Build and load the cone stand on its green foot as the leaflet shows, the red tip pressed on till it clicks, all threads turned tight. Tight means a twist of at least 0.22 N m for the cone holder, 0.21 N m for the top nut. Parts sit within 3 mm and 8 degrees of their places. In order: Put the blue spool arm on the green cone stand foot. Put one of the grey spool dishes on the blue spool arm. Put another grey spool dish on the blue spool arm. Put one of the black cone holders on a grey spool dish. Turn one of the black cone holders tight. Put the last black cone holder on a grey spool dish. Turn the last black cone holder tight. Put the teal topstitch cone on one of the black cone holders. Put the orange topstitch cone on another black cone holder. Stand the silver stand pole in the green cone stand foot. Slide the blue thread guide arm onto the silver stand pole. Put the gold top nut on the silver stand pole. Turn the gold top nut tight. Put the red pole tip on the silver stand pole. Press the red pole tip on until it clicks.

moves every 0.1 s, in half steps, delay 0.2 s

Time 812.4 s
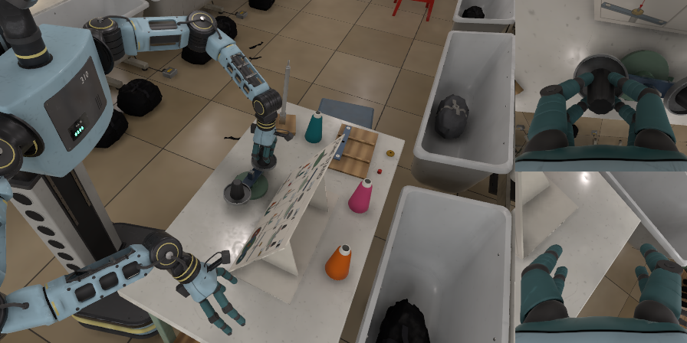C548 R490705329561577482518464408105t518439631i519561631m481561631r481439631e391650300 L511718462500600500440500420017t519516630i519483631m481483630r481517630e459633509

L498498499500636500500
L497498501500634500500e501498498
L497498501500634500500
L497498501500634500500
L498498499500634500500
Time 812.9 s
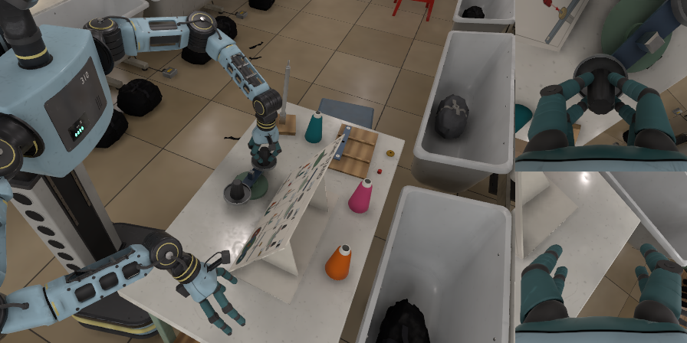C548 R490705329561577482518464408105t518439631i519561631m481561631r481439631e391650300 L511718462500600500400500496017t519516630i519483631m481483631r481517630e459633509

L498498499500634500500e501500496
L497498501500634500500
L497498501500634500500
L497498501500634500500
L500498500500636500500e505498493
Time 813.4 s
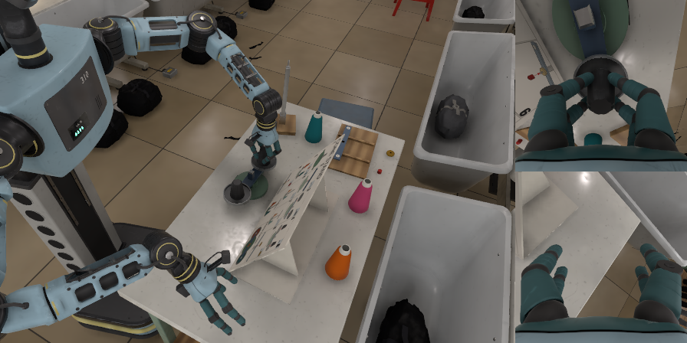C548 R490705329561577482518464408105t518439631i519561631m481561631r481439631e391650300 L511718462500600500448500586017t519516630i519483631m481483631r481517630e458633510

L500498500500636500500
L498498499500636500500
L497498501500634500500
L497498501500634500500e501500498
L497498501500634500500
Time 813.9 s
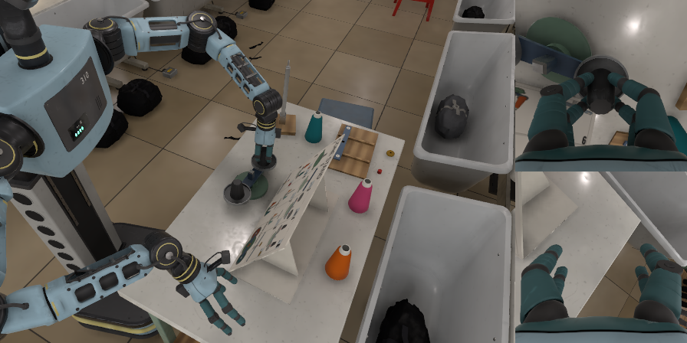C548 R490705329561577482518464408105t518439631i519561631m481561631r481439631e391650300 L511718462500600500542500591017t519516630i519483631m481483631r481517630e458633510

L498498499500634500500
L498498499500634500500
L498498499501634498500e505500493
L497498501501636498500
L497498501501636498500m501515494
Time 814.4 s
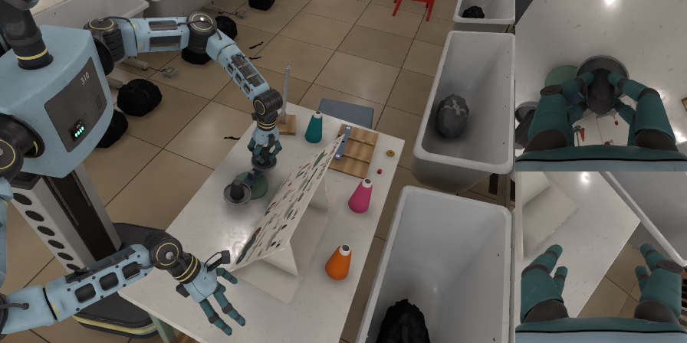C548 R490705329561577482518464408105t518439631i519561631m481561631r481439631e391650300 L511718462500600500599500516017t519516630i519483631m481483631r481517630e459634509

L497498501500634500500
L497498501500610500500e501500498
L497498501500570500500
hold
Lt499493497i501513495m501512495r501488495
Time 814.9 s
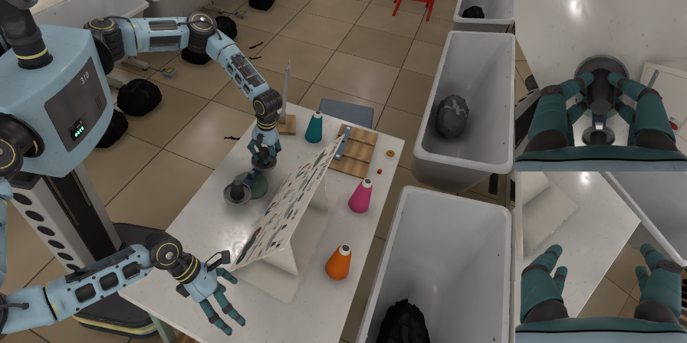C548 R490705329561577482518464408105t518439631i519561631m481561631r481439631e391650300 L511718462500600500582500442017t519516630i519483631m481483631r481517630e459633509

Lt499494498i501511496m501510496r501490496
Li501511496
Lt500496499i500508498m500507498r500492498
Lt500498499i500503499m500503499r500497499
Lt500501500i500499500m500499500r500501500
Lt500503500i500497500m500497500r500503500
Lt500505500i500495500m500495500r500505500
Lt500509500i500491500m500491500r500509500
